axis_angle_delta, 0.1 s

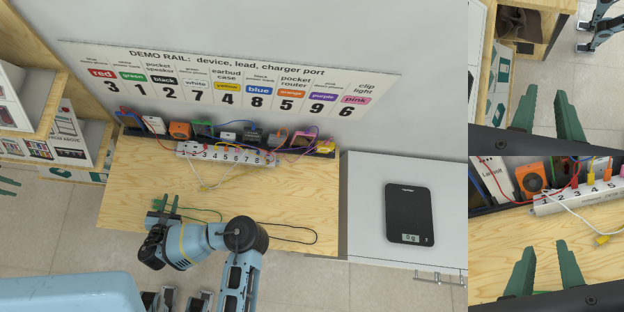R 487 -10 84, 90 0 -44, 1 -100 0, 27. L 444 480 168, -6 -41 -91, -99 12 1, 22. Base. Camera 343 -249 1123, 30 4 -95, 12 -99 0

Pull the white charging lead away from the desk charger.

right position: 0.4 -0.2 0.0; rotation: 0.71 0.34 -0.62 4.0
left position: 0.0 0.0 0.0
